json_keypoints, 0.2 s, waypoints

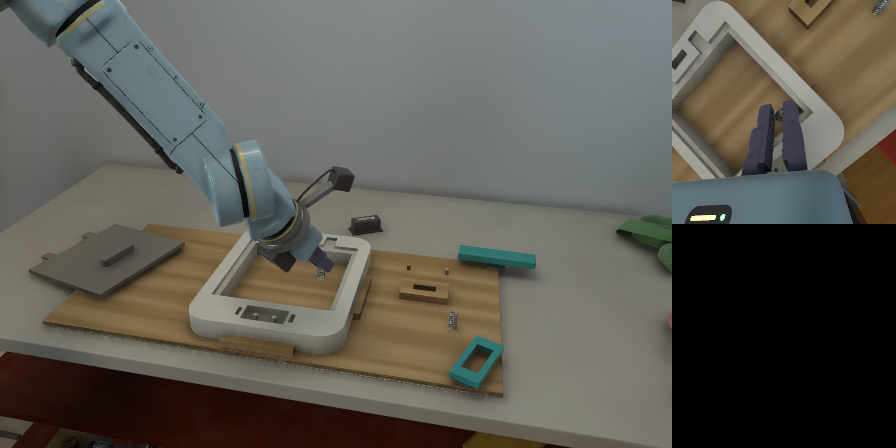R 462 -320 100, 52 -37 -77, -58 -82 1, 9. Base. Camera -192 -471 507, 87 18 -46, 20 -98 1
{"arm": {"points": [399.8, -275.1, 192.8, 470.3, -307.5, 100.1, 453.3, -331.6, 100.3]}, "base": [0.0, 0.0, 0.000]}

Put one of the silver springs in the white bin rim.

{"arm": {"points": [347.1, -231.4, 180.5, 416.4, -263.0, 87.3, 406.0, -280.1, 87.5]}}
